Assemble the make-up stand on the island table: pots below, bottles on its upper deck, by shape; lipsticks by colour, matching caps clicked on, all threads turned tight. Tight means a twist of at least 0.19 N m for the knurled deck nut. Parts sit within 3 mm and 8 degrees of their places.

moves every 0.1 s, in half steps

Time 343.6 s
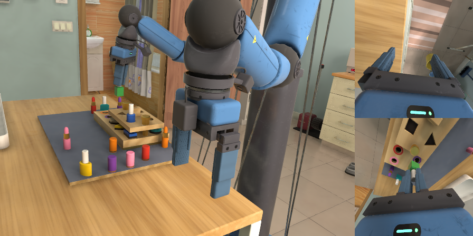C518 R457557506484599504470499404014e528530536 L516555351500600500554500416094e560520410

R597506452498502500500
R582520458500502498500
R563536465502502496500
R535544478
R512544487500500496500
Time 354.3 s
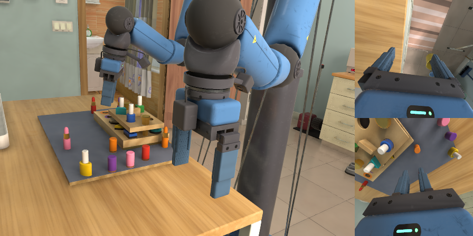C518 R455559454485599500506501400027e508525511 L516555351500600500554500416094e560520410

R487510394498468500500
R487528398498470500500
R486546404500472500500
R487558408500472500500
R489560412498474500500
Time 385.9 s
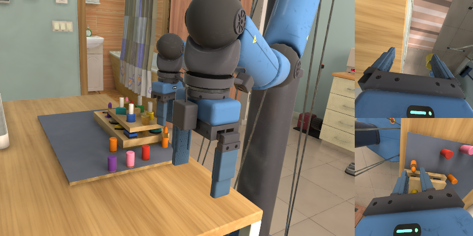C518 R499575466500600499438499421032e525530536 L516555351500600500554500416094e560520410

hold
hold
hold
hold
R499506496
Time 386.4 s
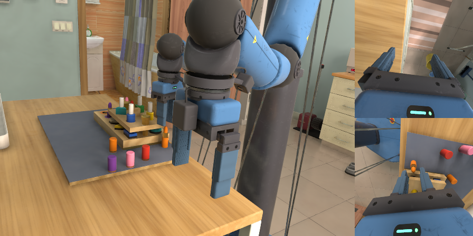C518 R499575466500600499438499421032e525530536 L516555351500600500554500416094e560520410

hold
hold
hold
R500520498
R502538500502500498500
R500552500
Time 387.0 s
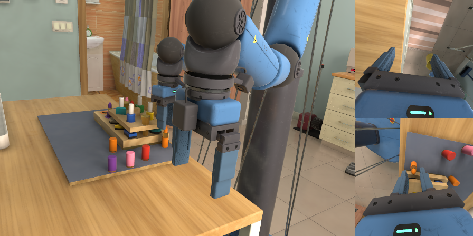C518 R499579466500600500438500421032e525530536 L516555351500600500554500416094e560520410

R498556498
R500550498
R500538496
R500526496
R499516496
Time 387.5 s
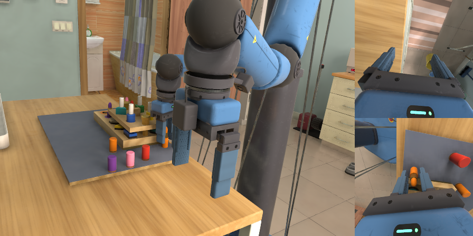C518 R499590466500600500438500421032e526530536 L516555351500600500554500416094e560520410

R498510498
hold
hold
R500504496500500500485
hold
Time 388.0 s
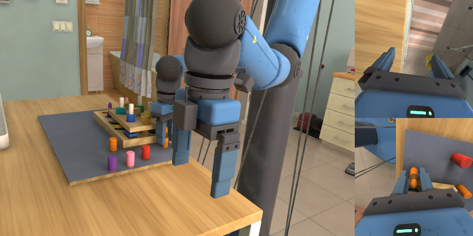C518 R499591466500600500438500421031e526530537 L516555351500600500554500416094e560520410

hold
hold
hold
hold
R498484498
R498462498
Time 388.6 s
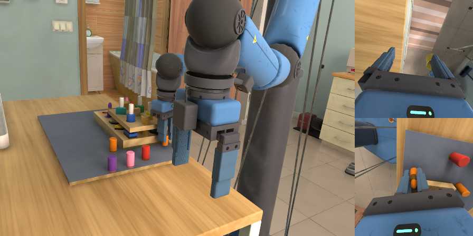C518 R499588466500600500438500421019e526530537 L516555351500600500554500416094e560520410

R498440498
R498426498
R494418499
R487418506500502502500
R469424522491502505500
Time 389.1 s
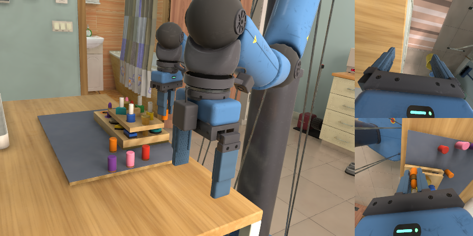C518 R497566468499600498438498422019e525530535 L516555351500600500554500416094e560520410

R449432538483500508500
R435450552485500510500
R428470560493500511500
R422488563499500508500
R419500565503500506500
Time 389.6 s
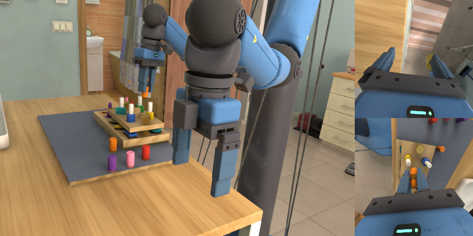C518 R478555484492599489438486422019e530530541 L516555351500600500554500416094e560520410

R419506565505500505500
R419506565505500505500
R417508566505500505500
R419512567508500501500
R424528563509500495500
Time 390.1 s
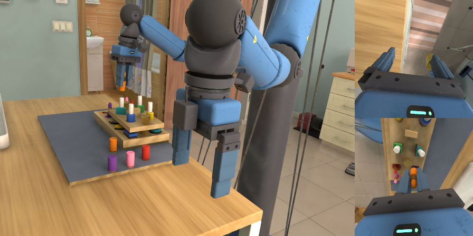C518 R456557503490599493439489422019e528530537 L516555351500600500554500416094e560520410

R426546559511500489500
R429560556512500485500
R435566550508500487500
R451572538505502493500
R471574525
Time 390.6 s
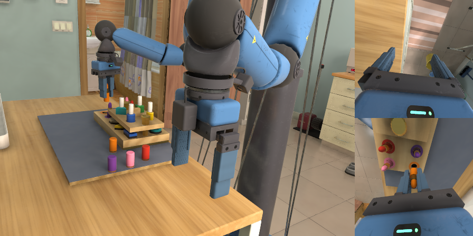C518 R440573517500600500438500422019e517530532 L516555351500600500554500416094e560520410

R487564510
R496550501
R499528496
hold
hold
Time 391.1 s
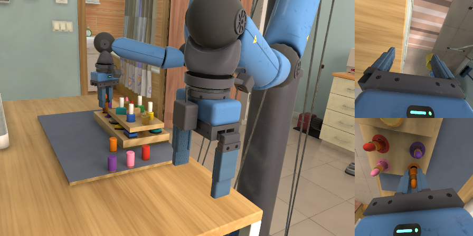C518 R439581518500600500438500422019e517530533 L516555351500600500554500416094e560520410

hold
hold
hold
R500502498
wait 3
R499504496
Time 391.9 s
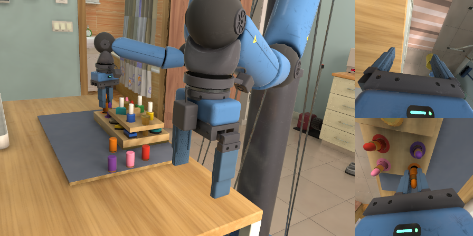C518 R440581518500600500438500422019e517530533 L516555351500600500554500416094e560520410

R499510494
R499514494
R499514496
R499516496
R500520496
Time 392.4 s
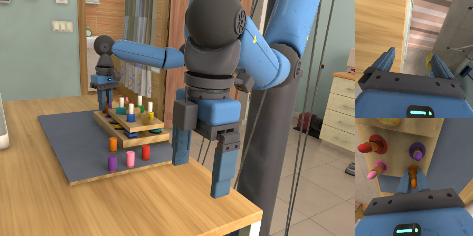C518 R439584517500600500438500422019e517530533 L516555351500600500554500416094e560520410

R500516496
R499510496500500500513
R498506498
hold
hold
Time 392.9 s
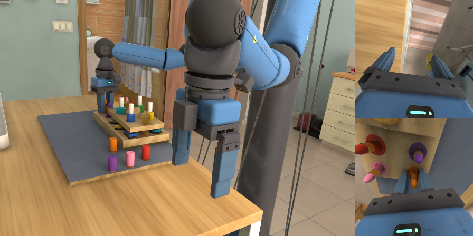C518 R440586517500600500438500422032e517530533 L516555351500600500554500416094e560520410

hold
hold
R499482496
R500460496
R501440492500498500500
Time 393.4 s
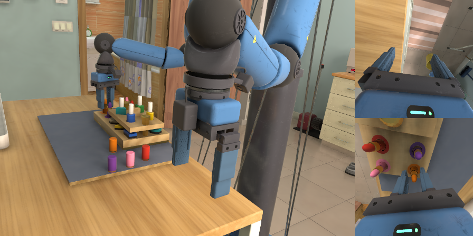C518 R440580517500600500438500422032e517530533 L516555351500600500554500416094e560520410

R502428482500494500503
R511434457500484498500
R521452430500474498500
R525476410500468498500
R528494403500464500500
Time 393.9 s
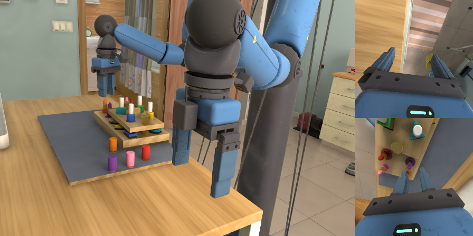C518 R445566501500600500456500410032e515529530 L516555351500600500554500416094e560520410

R530502401500464500500
R530504401500464498500
R528506401500462498500
R528510401500462500500
R528526403498464500500
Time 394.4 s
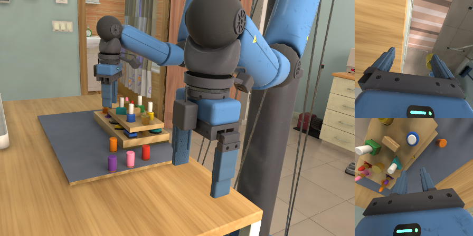C518 R454567475499600501490501400035e512528523 L516555351500600500554500416094e560520410

R528542407498466498500
R525556410498468498500
R523564416498470500500
R519556432500476500500
R512542449500482500500
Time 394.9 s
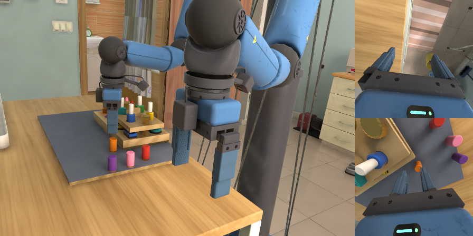C518 R460580454500600501517501402035e509526513 L516555351500600500554500416094e560520410

R506526470498490500500
hold
hold
hold
hold
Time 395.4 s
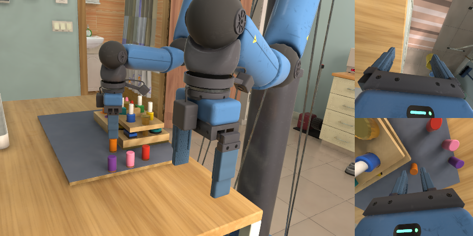C518 R461582452500600500520500402035e508526512 L516555351500600500554500416094e560520410

hold
R499506496
hold
R499506496
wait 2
R496522498
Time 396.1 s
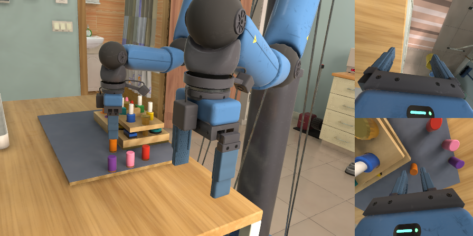C518 R461583452500600500520500402035e508526512 L516555351500600500554500416094e560520410

R496538498
R496540498
R497534496
R499526496
R500518496
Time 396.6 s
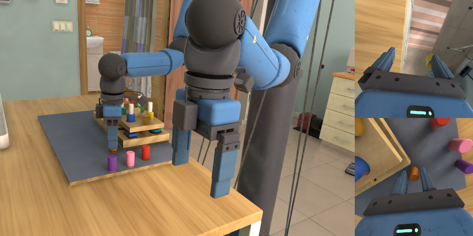C518 R461591452500600500520500402035e508525512 L516555351500600500554500416094e560520410

hold
hold
R498504498500500500478
hold
hold
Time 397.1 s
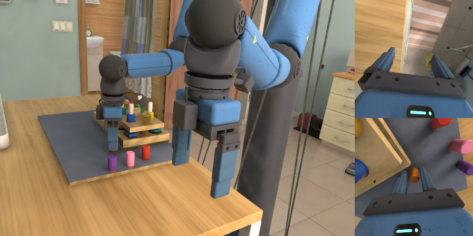C518 R461591452500600500520500402035e508525512 L516555351500600500554500416094e560520410

hold
hold
hold
hold
hold
R496484500
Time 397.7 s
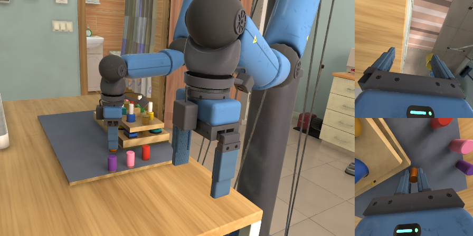C518 R461591452500600500520500402021e508525512 L516555351500600500554500416094e560520410

R495462507502500500500
R488446529
R479434552
R475432567
R472436577
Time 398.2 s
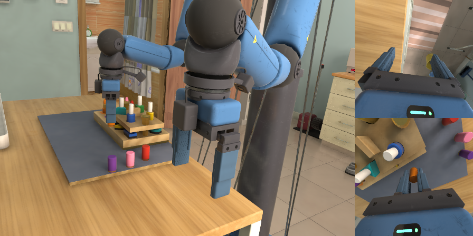C518 R456573466500600500520500402021e510527518 L516555351500600500554500416094e560520410

R472450583502500498500
R469464587
R466482595
R466498599
R466504599
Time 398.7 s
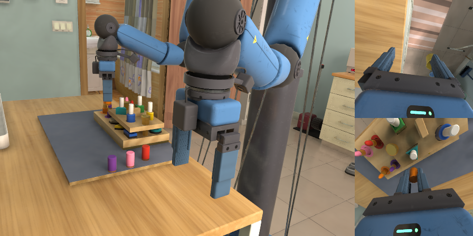C518 R448566492501600500520500402021e513529527 L516555351500600500554500416094e560520410

R466504599
R466504599
R468504593
R475512571
R484518546
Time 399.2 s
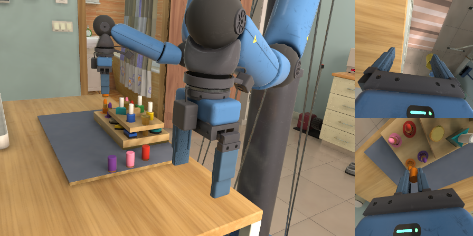C518 R440567516501600500520500402021e514529532 L516555351500600500554500416094e560520410

R491514521
hold
hold
hold
hold
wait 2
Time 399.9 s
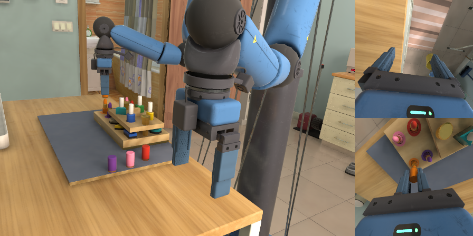C518 R439568518500600501520501402021e514529532 L516555351500600500554500416094e560520410

R499500496
hold
hold
hold
R499514496
R500526496498500500500
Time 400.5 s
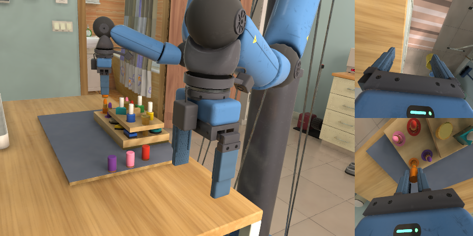C518 R439569517500600501520501402021e514529532 L516555351500600500554500416094e560520410

R500530498
R498532498
R499532496
R500532496
R500534496
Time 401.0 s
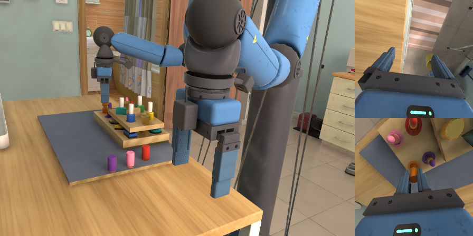C518 R439577517500600500520500402021e516530532 L516555351500600500554500416094e560520410

R499534496
R499534496
R500540498500500500500
R500542498
hold
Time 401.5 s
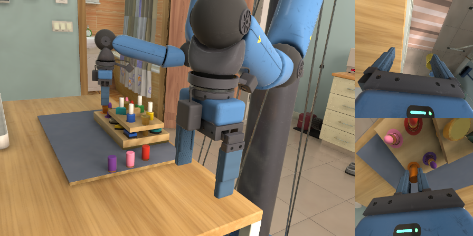C518 R439579517498600500520500402021e516529533 L517555351499600500554500416094e560520410

R500528498
R502512498
R502500498
R502490496
R500488496
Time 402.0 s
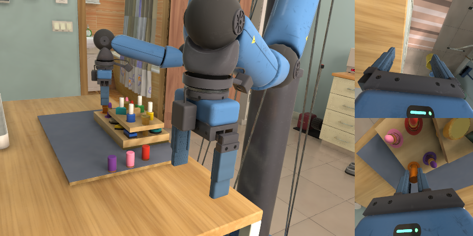C518 R439578517500600500520500402021e517530533 L515555351500600500554500416094e560520410

hold
hold
hold
R500506496
R500510496
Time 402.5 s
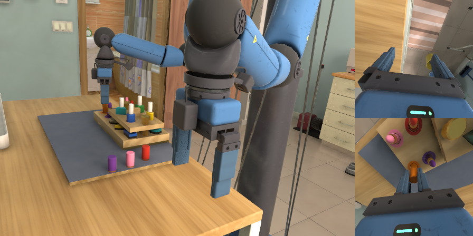C518 R439577517499600500520500402021e517530533 L516555351500600500554500416094e560520410

R500512496
R500512496500500498513
hold
hold
R500504498
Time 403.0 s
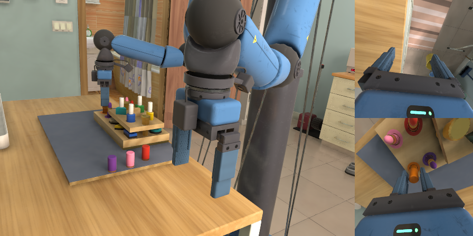C518 R439579517500600500520500402034e516530533 L516555351500600500554500416094e560520410

hold
hold
hold
R499484496
R501462494
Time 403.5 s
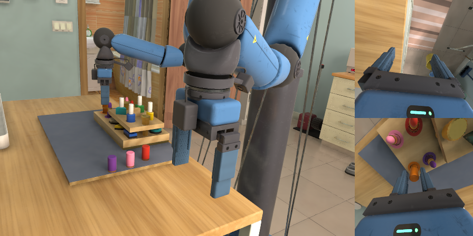C518 R439576517500600500520500402034e516530533 L516555351500600500554500416094e560520410

R504440480500500502500
R510428465500500504500
R521436442497500508500
R532454419495500511500
R540478406
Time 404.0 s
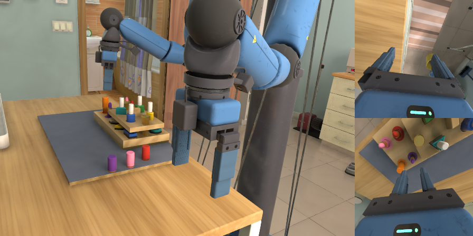C518 R446560503493600497520498402034e518530532 L516555351500600500554500416094e560520410

R540496402498500502500
R539504400496500498500
R537504398
R539504398499500496500
R539506400
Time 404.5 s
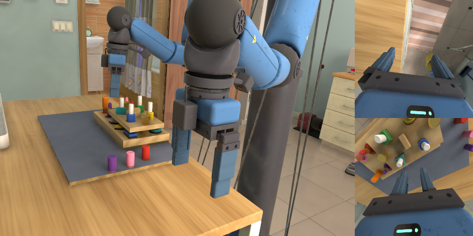C518 R457559477494600496520497402034e516529527 L516555351500600500554500416094e560520410

R539508400501500494500
R539510398503498494500
R538526402505498493500
R536544408505500493500
R533556413
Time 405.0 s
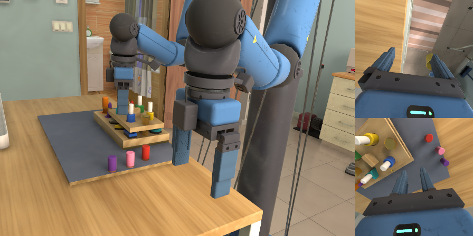C518 R468565452499600500521500402034e511526514 L516555351500600500554500416094e560520410

R531562415500500498500
R530566417
R530566421
R524556434500500500500
R516544452
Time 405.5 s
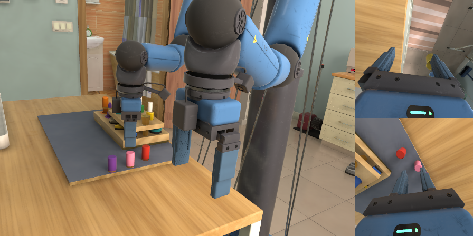C518 R477580433500600501521501402034e510522501 L516555351500600500554500416094e560520410

R507528473
hold
hold
hold
hold
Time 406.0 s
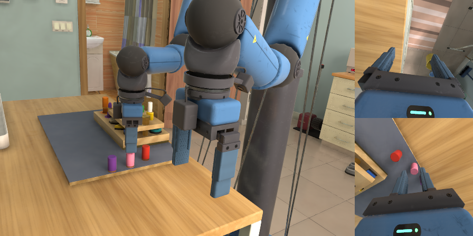C518 R477582431500600500521500402034e510521499 L516555351500600500554500416094e560520410

hold
R497508494
R497508494
hold
R499506494
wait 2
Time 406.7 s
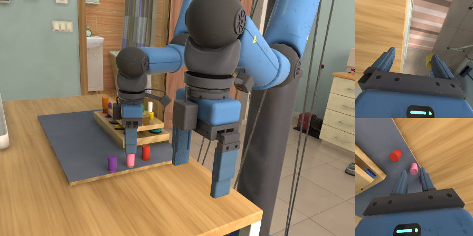C518 R477583431500600500521500402034e509521499 L516555351500600500554500416094e560520410

R499522496
R499538496
R499542496
R499536496
R499526496
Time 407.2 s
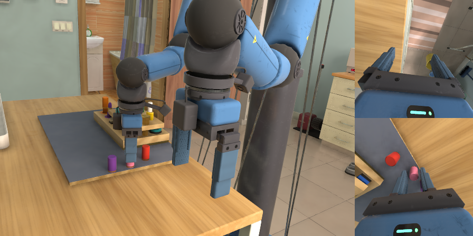C518 R477590431500600500521500402034e509521498 L516555351500600500554500416094e560520410

R499518496
hold
hold
R499506494500500500479
hold
hold
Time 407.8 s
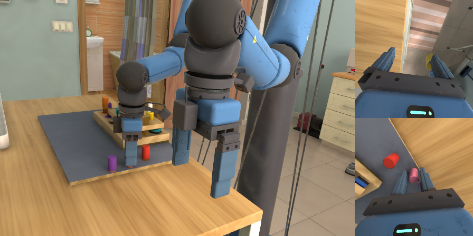C518 R477591431500600500521500402032e509521498 L516555351500600500554500416094e560520410

hold
hold
hold
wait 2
R496484500500500498500
R493462505
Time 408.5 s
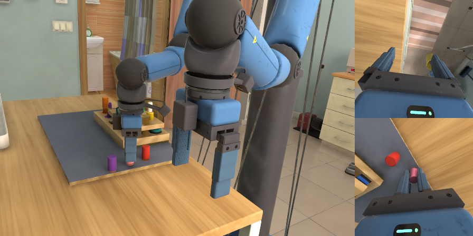C518 R477588431500600500521500402021e509521499 L516555351500600500554500416094e560520410

R491444527
R487432553
R485432569
R484434577
R482436578500500500500
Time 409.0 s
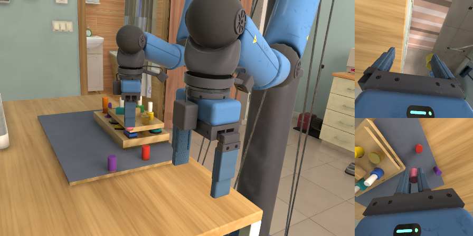C518 R473569449500600499521499402021e512526511 L516555351500600500554500416094e560520410

R482438578498502502500
R482444582491502507500
R481454588486500512500
R480472596491500511500
R479492600497500508500
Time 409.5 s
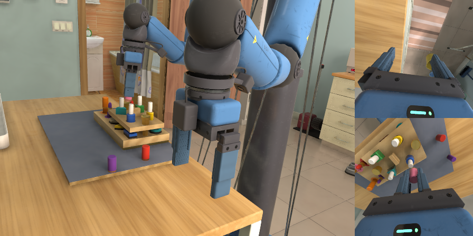C518 R468556474493599490520492402021e520530528 L516555351500600500554500416094e560520410

R479502602501500504500
R477504602503500504500
R477504602505500505500
R477506602506500503500
R477510602508500501500
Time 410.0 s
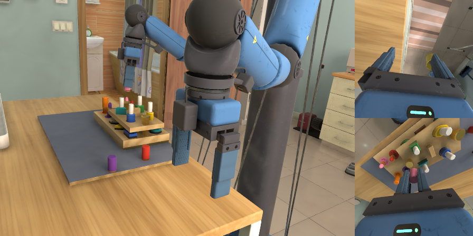C518 R462556503490599492521494402021e532530539 L516555351500600500554500416094e560520410

R479516600508500499500
R480536594509500491500
R481552586510500485500
R483554568510500485500
R488546549505502491500
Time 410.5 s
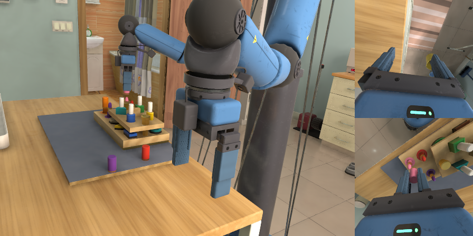C518 R458567527499600499521499402021e534530537 L516555351500600500554500416094e560520410

R493528525502500496500
R497510506502500498500
hold
hold
hold
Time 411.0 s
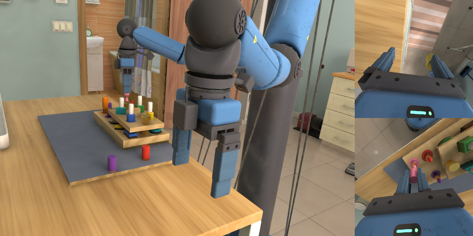C518 R458569529501600500520500402021e534530536 L516555351500600500554500416094e560520410

hold
hold
R499500496
hold
R499500496
hold
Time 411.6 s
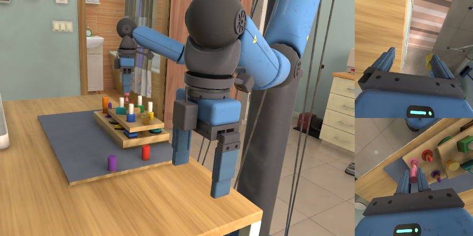C518 R457568529501600500520500402021e534530536 L516555351500600500554500416094e560520410

hold
R501514494
R503524494
R503530494500500502500
R501532494
